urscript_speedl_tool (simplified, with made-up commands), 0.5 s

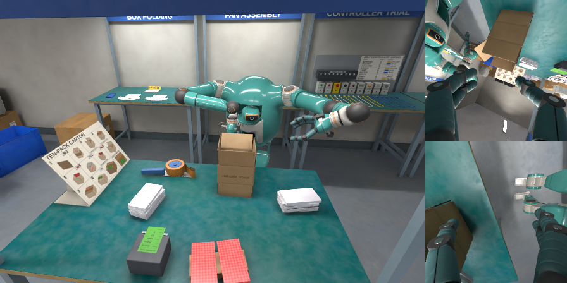R 105 633 1159, 1 100 0, 37 -1 93, 126, tips 0 -75 145, 12 74 147, -12 74 147. L 340 400 847, -74 51 44, -30 33 -89, 67, tips 0 43 145, 12 -41 147, -12 -42 147. Base. Camera 765, -1 46 89, 100 1 0

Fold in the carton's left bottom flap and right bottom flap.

right: speedl(in_tool([0.053, -0.044, -0.107, -0.27, 0.04, 0.60]), a=5)
right: rq_move(42)
right: set_thumb([0.000, 0.029, 0.001])
right: set_index([0.000, -0.026, 0.001])
right: set_middle([0.000, -0.027, 0.000])
left: speedl(in_tool([0.030, 0.052, 0.111, -0.28, 0.26, 0.08]), a=5)
left: rq_move(95)
left: set_thumb([0.000, 0.011, 0.000])
left: set_index([0.000, -0.012, 0.000])
left: set_middle([0.000, -0.011, 0.000])
set_base([0.000, 0.000, 0.000])
